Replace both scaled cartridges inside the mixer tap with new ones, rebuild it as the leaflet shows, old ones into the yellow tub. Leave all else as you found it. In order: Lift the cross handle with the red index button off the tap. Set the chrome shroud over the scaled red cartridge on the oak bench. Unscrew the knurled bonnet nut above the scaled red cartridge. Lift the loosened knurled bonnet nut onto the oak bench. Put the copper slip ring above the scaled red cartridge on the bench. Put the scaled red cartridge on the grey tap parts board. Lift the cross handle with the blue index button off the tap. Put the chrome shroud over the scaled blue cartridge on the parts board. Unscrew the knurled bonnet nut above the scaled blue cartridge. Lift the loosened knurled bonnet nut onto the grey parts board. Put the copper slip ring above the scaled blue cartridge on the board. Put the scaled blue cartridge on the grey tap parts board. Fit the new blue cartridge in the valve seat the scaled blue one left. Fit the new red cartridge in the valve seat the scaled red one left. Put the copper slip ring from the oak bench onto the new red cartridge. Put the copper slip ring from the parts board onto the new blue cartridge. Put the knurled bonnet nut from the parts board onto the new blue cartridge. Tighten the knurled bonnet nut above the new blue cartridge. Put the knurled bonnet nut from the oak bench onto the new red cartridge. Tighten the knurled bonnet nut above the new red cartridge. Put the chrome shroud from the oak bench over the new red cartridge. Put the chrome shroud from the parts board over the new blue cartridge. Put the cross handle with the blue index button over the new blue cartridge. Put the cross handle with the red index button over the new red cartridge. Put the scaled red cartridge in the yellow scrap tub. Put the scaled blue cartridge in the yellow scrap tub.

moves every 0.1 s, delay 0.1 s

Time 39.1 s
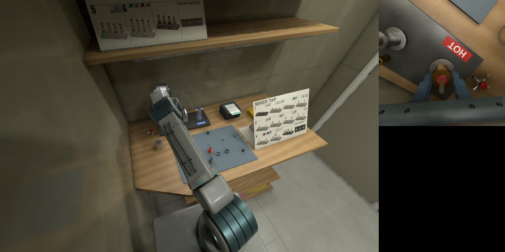C546 R462675432500600500453500412037e479588350 E483546

R501500499500448500500
R501500499500442500500
R501500499500440500500
R501500500500440500500
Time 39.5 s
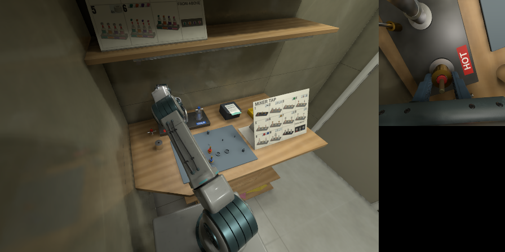C546 R462675432500600500522500402037e482587351 E483546

R501500500500440500500
R501500500500441500500
R501500500500441500500
R500500500500440500500
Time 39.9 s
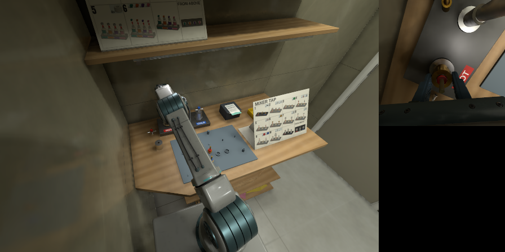C546 R462675432500600500586500450037e486585353 E483546

R500500500500440500500
R500500500500440500500
R500500500500440500500
R500500501500440500500
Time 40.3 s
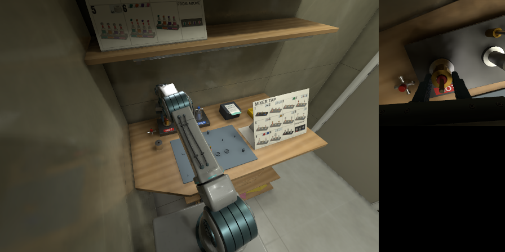C546 R462675431500600500595500530037e490585355 E483546

R500500501500440500500
R500500501500440501500
R499500500500440501500
R499500500500440500500
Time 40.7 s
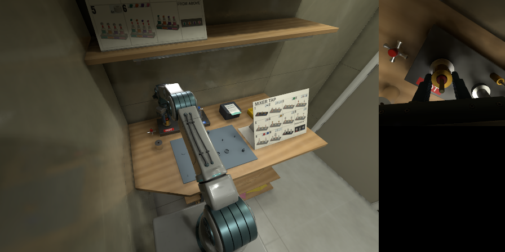C546 R462675432500600500543500590037e495585356 E483546

R499499500500440500500
R499498500500440501500
R499498500500441501500
R499497500500442501500
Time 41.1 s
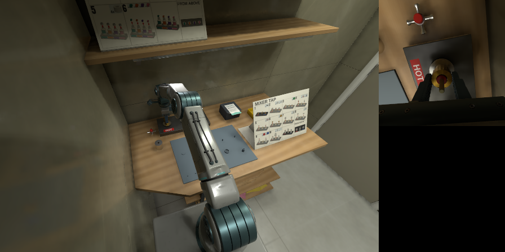C546 R462675432500600500462500593037e499586358 E483546

R499497500500446500500
R499497500500457500500
R499497499500470500500
R499497499500484500500
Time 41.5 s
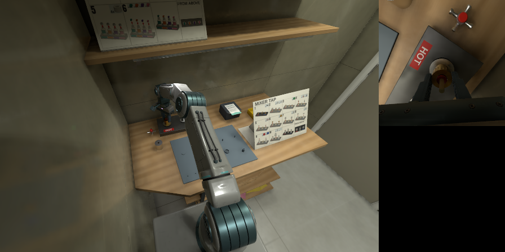C546 R462675432500600500413500549037e501586359 E483546

R500500500
hold
hold
hold
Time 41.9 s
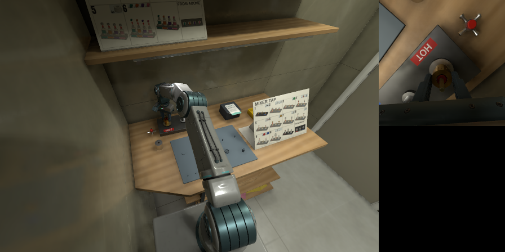C546 R462674432500600500409500541037e502587359 E483546

hold
hold
R501501500
hold
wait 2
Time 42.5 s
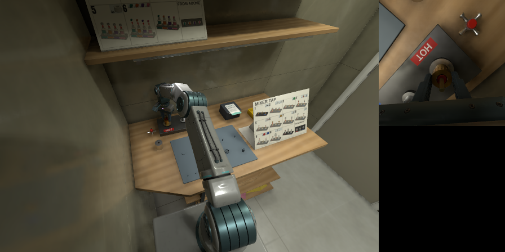C546 R462675432500600500409500541037e502587359 E483546

hold
R500487500
R500475500
R500465500
R499467497500503500500
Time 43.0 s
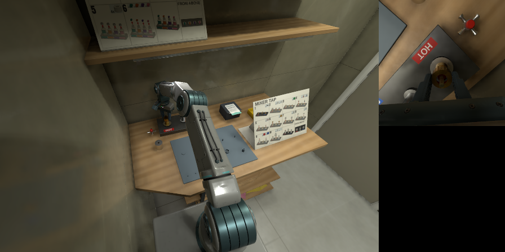C546 R462669432500600500409500541037e502583358 E483546

R493472491500515500500
R487481481499530500500e490476486
R480493473499545500500e483476483
R477503470500556500500
